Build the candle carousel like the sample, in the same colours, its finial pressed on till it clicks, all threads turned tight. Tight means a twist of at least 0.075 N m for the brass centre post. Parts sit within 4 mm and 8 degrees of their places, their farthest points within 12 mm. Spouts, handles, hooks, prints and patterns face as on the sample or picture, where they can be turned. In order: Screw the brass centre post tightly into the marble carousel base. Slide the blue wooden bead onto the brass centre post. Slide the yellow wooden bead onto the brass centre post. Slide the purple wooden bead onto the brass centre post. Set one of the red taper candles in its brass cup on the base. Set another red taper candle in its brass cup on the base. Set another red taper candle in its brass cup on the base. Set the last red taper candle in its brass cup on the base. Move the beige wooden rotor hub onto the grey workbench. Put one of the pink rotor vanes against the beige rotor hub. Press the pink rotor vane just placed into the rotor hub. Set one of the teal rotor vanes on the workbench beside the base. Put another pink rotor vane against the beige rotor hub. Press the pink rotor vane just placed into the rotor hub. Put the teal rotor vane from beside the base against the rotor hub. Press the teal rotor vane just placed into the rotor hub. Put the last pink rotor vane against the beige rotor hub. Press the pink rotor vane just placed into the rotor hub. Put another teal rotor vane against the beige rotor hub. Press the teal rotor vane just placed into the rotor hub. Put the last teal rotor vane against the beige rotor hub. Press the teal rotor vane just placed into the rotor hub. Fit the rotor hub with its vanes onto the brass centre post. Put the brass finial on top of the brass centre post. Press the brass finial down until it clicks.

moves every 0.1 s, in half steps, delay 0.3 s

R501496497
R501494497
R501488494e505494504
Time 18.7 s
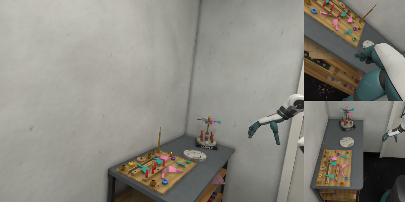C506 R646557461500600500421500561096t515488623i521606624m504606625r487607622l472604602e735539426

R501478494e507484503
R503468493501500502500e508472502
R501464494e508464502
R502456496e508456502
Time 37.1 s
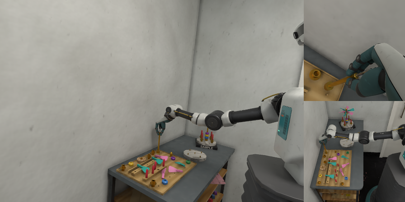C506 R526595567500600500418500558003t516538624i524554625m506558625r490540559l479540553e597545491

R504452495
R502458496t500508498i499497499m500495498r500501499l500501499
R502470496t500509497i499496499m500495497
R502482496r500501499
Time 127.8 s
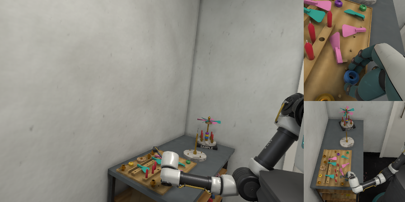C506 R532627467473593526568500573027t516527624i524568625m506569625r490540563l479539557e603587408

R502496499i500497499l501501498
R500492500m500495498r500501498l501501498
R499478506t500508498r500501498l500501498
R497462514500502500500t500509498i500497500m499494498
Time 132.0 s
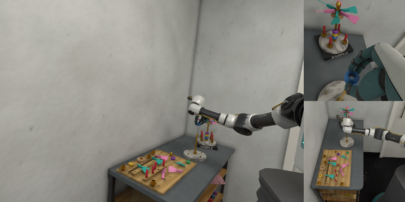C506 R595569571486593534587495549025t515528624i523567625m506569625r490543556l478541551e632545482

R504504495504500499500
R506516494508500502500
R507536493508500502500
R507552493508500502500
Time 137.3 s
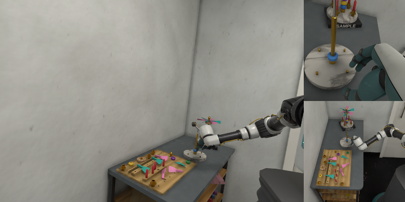C506 R595608544476590536573492568042t515518624i524575625m506575625r490540566l478539560e660547479

B518477521
B527466531
B531460535
B531460535
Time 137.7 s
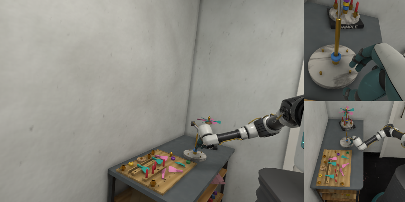C506 R591607545475590536572492569042t515518624i524575625m506575625r490540566l478539560e658547481

B526467529
B517479519
hold
hold
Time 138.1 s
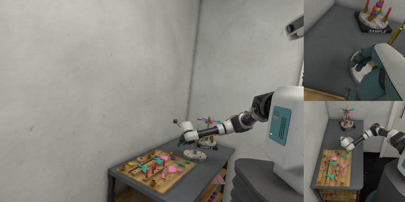C506 R562609562472591532565493576042t515518624i524575625m506575625r490540566l478539560e637548500

hold
hold
hold
hold
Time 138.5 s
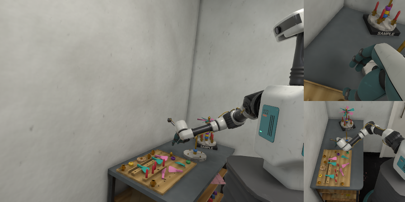C506 R556607561472590533563492577042t515518624i524575625m506575625r490540566l478539560e630545507

hold
hold
hold
hold
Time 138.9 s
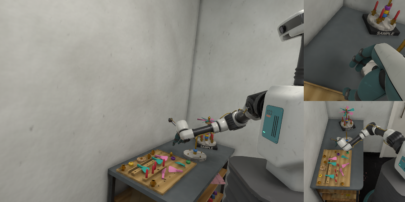C506 R556608563472590532563493577042t515518624i524575625m506575625r490540566l478539560e630547506

R492492491
R480492484500498500500
R460490471498496501500
R444486458497496499500
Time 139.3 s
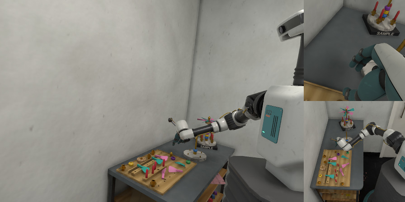C506 R556608562472590532563492577042t515518624i524575625m506575625r490540566l478539560e630546506

R426486445497496499500
R414490437498494501500
R411496434498494501500
R408498431497492499500
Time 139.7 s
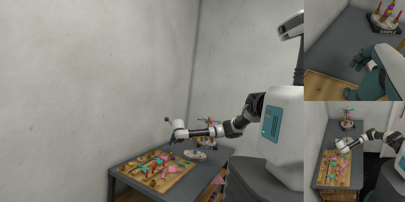C506 R547606555471591530561494579042t515518624i524575625m506575625r490540566l478539560e625558501

R410502435497492499500
R411504434498494501500
R411508434498494501500
R411508434498494501500
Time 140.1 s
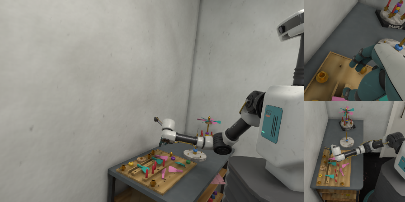C506 R528605541470592526557495582042t515518624i524575625m506575625r490540566l478539560e606575484

R414512434497492499500
R414514434497492499500
R415518436497494502500
R416522438497494502500
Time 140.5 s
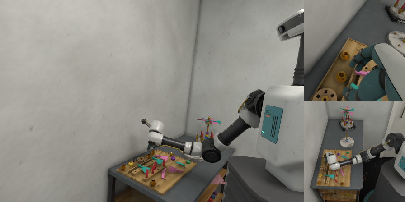C506 R509608528469592523554497584042t515518624i524575625m506575625r490540566l478539560e587580467

R429526446498494501500
R442524454498494501500
R461520466
R480512480498498501500
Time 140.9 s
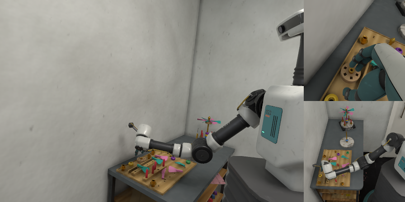C506 R491613514468593520549499587042t515518624i524575625m506575625r490540566l478539560e570576454

R492504491
R499498496
hold
hold
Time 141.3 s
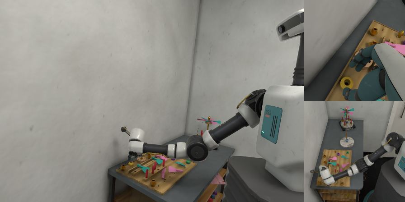C506 R483617508467593518547500588042t515518624i524575625m506575625r490540566l478539560e563571449

hold
R502496499
R500502500
R501512502
R501526502
R501538502
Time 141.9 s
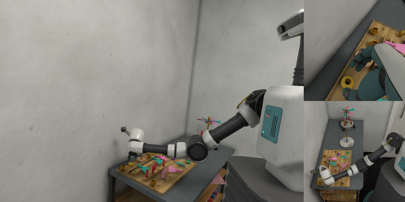C506 R483617508467593518547500588042t515518624i524575625m506575625r490540566l478539560e562571449

R500536500t500503500i500498500m500498500
R502526499t501508499i499496499m500496499r500500498l500500498
R502512496t500503500i500498500m500499500r500500501l501500500
R502502496t500506499i500497499m500497499r500500499l501500499
